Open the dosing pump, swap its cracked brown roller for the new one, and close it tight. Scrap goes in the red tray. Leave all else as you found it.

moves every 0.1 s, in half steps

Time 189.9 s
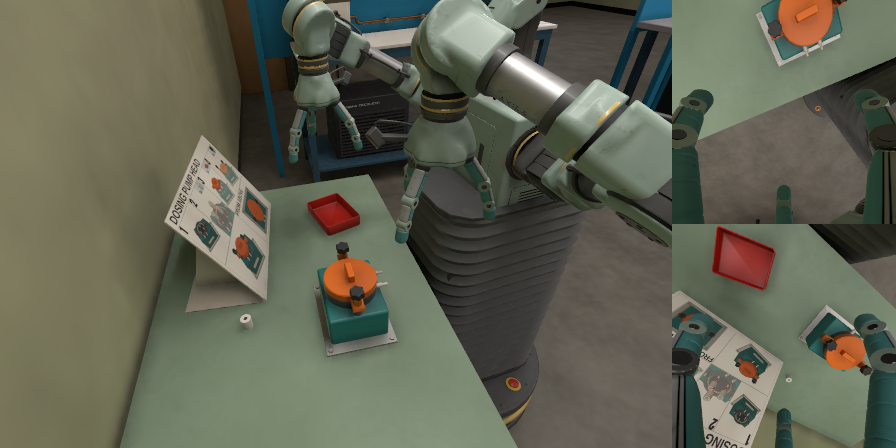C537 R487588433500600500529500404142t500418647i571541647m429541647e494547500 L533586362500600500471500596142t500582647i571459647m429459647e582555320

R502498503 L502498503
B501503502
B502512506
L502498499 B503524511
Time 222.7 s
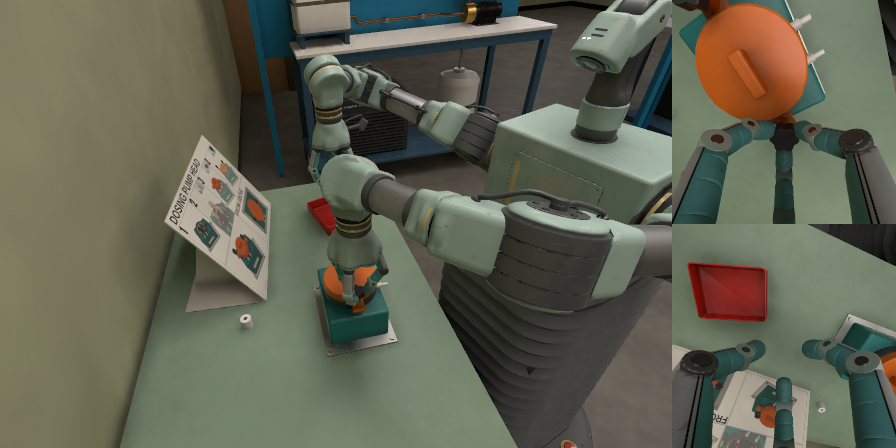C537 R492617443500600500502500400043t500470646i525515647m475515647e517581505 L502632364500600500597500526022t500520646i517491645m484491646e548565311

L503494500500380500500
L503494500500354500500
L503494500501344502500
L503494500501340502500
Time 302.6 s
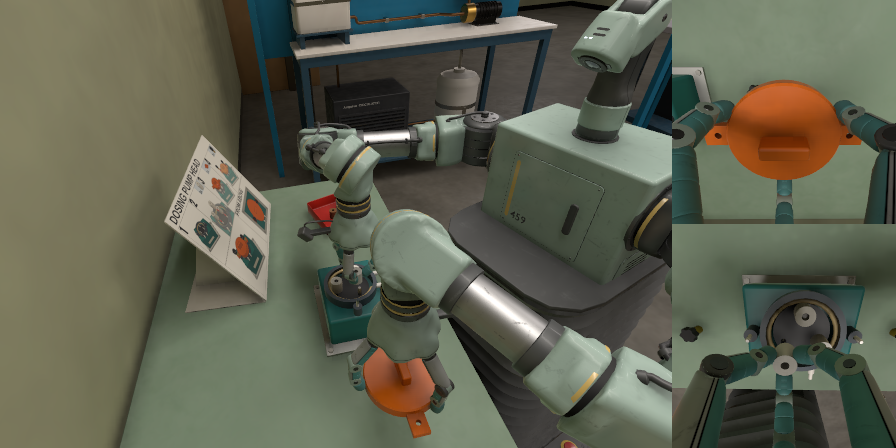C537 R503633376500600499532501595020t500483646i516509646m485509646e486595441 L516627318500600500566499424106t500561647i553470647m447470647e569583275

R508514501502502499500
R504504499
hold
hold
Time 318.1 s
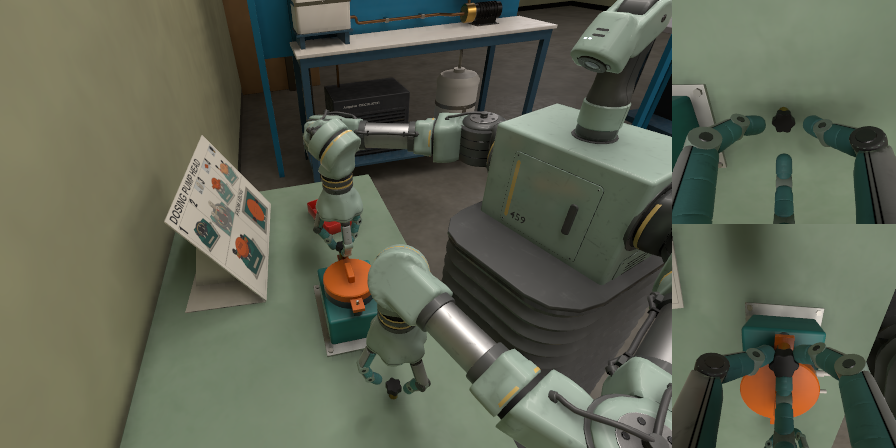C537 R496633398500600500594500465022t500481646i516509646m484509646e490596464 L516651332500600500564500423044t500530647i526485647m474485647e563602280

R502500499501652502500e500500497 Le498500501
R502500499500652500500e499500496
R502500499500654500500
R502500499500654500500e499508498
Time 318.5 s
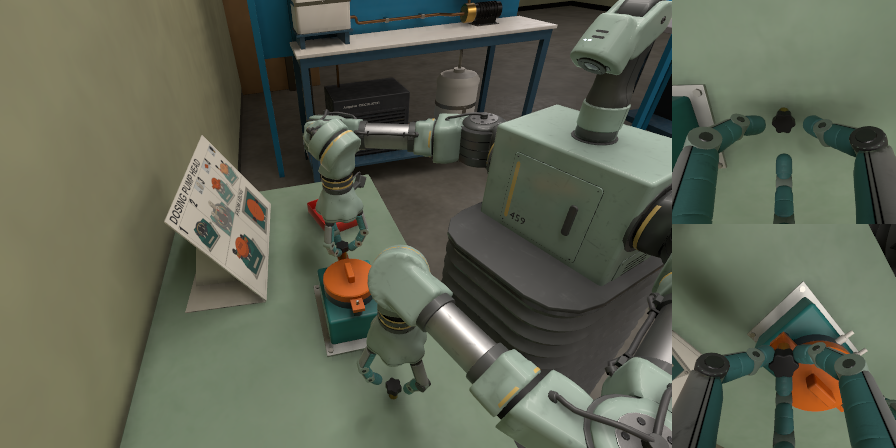C537 R496633398500600501538500408022t500481646i516509646m484509646e490596464 L516651332500600500564500423044t500530647i526485647m474485647e563602280

R502500499501654502500
R502500499501646502500
R503500500501606502500
R503500500498562501500
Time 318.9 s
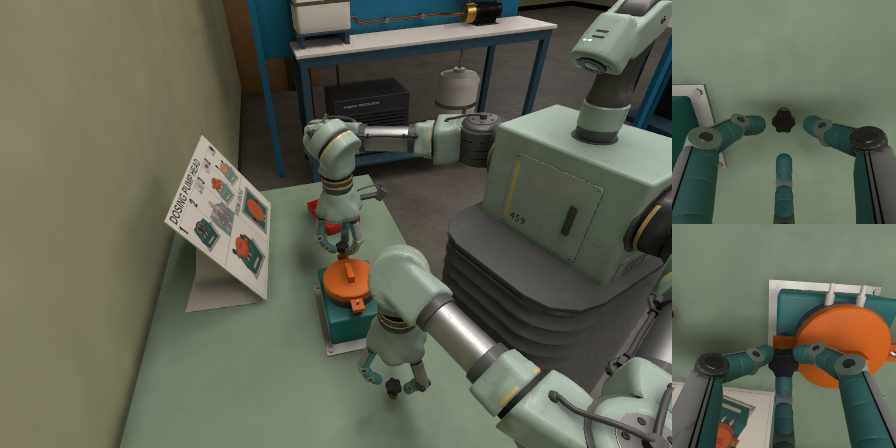C537 R496633398500600501469501405022t500481646i516509646m484509646e489598463 L516651332500600500564500423044t500530647i526485647m474485647e563602280

hold
hold
R503500500500504500500
hold
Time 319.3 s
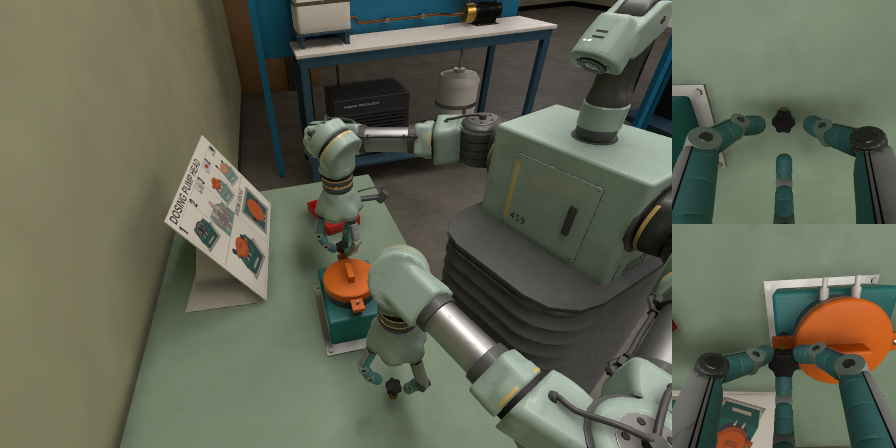C537 R496633398500600500462500407022t500481646i516509646m484509646e489599463 L516651332500600500564500423044t500530647i526485647m474485647e563602280

Rt500509496i489494495m511492495
Rt500503499i496498499m504497499
Rt500499500i501500500m499500500
Rt500498500i502501500m498501500
Rt500497500i503502500m497501500
Rt500496500i503502500m497502500
Rt500495500i505503500m495503500
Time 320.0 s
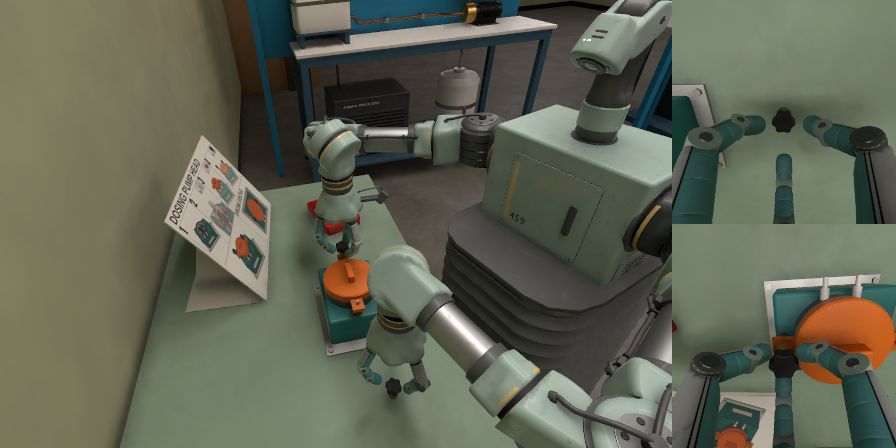C537 R496633398500600500462500408030t500477646i520511646m480511647e490599463 L516651332500600500564500423044t500530647i526485647m474485647e563602280

hold
hold
hold
R502498499500492500500
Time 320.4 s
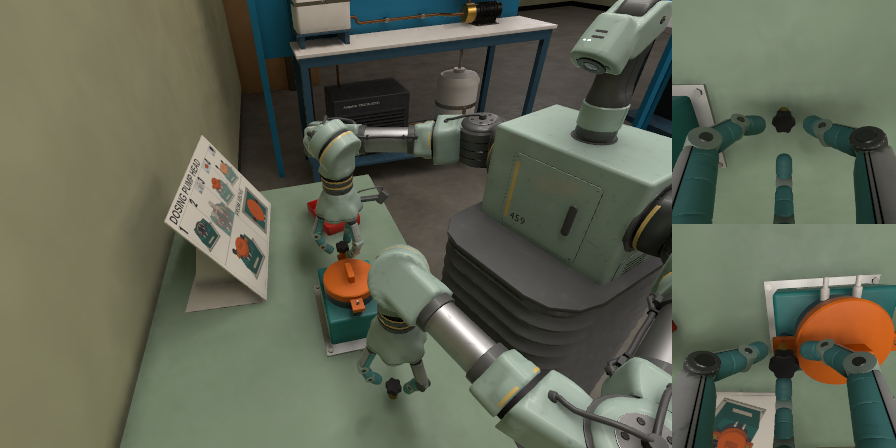C537 R496633398500600500462500407038t500473646i523513646m477513647e490599463 L516651332500600500564500423044t500530647i526485647m474485647e563602280

R502498499500452500500t500500501
R502498499500406500500
R502496499500370500500
R504496499500352500500
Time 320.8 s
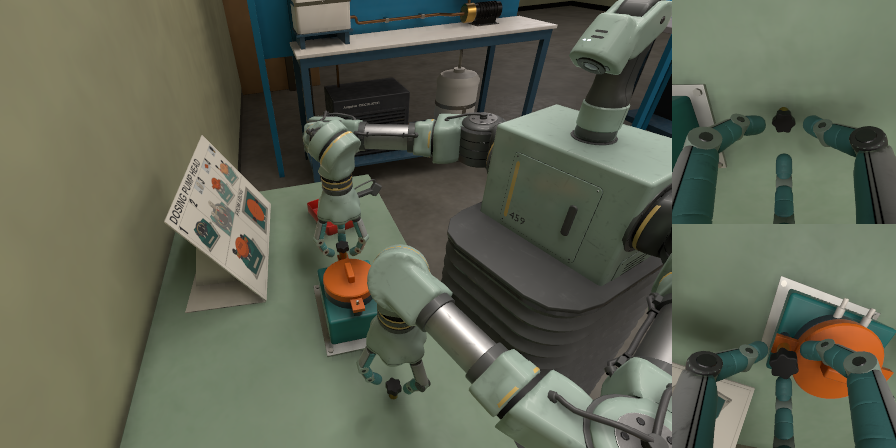C537 R495633398500600500510500401038t500473647i524513646m476513647e490596464 L516651332500600500564500423044t500530647i526485647m474485647e563602280

R504496499499344498500
R504496499500340497500
R503496500500338500500
R502496499500338500500
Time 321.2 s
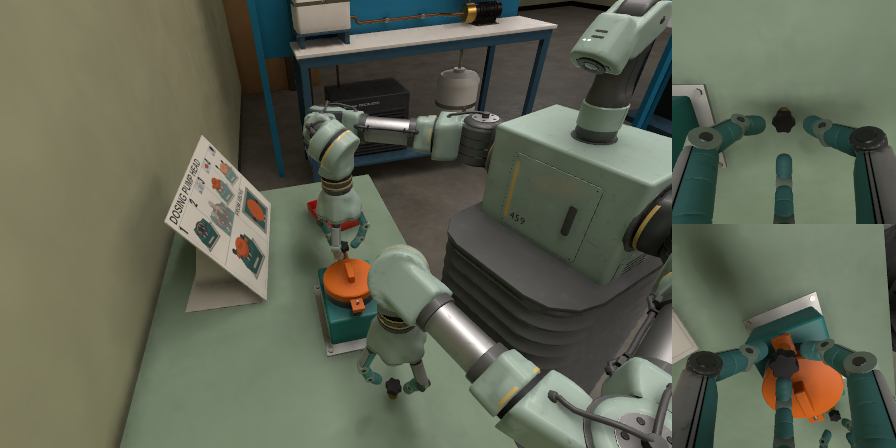C537 R496633398500600500582500443038t500473647i524513646m476513647e490590465 L516651332500600500564500423044t500530647i526485647m474485647e563602280

R502496499500340500500
R502496499500340500500
R503496500499340498500
R503498500499338498500
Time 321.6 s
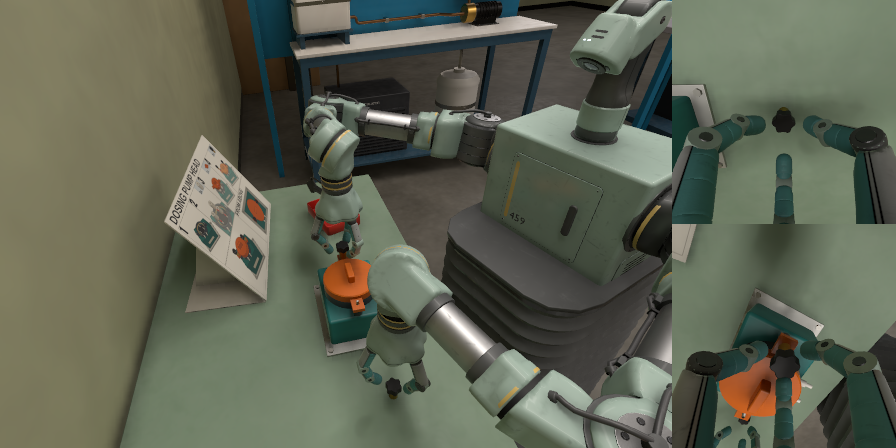C537 R495633398500600501596500527038t500473647i524513646m476513647e491585466 L516651332500600500564500423044t500530647i526485647m474485647e563602280

R503498500499338498500
R503496498500338500500
R503496498500340500500
R504496499500340500500
